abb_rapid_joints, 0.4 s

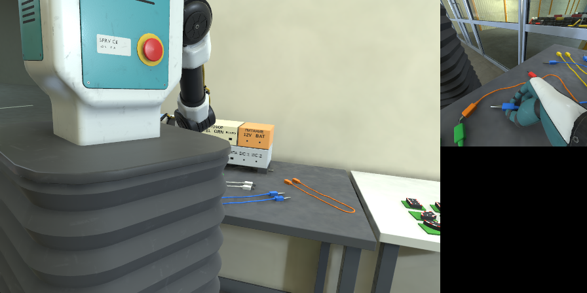R joints 26 33 51 76 -105 -62, 356 -361 14, -52 33 -79, 53 85 0, 5, tips 16 32 124, 16 59 126, 7 44 66, -10 40 58, -21 40 53. Torso joints 417. Base. Camera -514 238 395, 67 -71 -23, -72 -69 6
MoveAbsJ [26.0,33.1,51.2,75.6,-105.4,-61.7], vmax, fine, tool0;
g_MoveTo 4.6;
Set_thumb [16.1,32.1,124.2];
Set_index [15.7,59.1,125.6];
Set_middle [6.6,44.3,65.9];
Set_ring [-9.8,40.3,58.1];
Set_little [-21.4,39.9,52.9];
Set_torso [416.5];
Set_base [0.0,0.0,0.0];

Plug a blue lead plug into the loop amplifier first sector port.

MoveAbsJ [23.9,36.2,62.6,81.9,-106.9,-51.0], vmax, fine, tool0;
g_MoveTo 0.0;
Set_thumb [16.7,46.2,120.2];
Set_index [18.1,45.5,120.5];
Set_middle [6.6,44.8,62.9];
Set_ring [-9.9,40.9,57.2];
Set_little [-21.5,41.3,51.4];
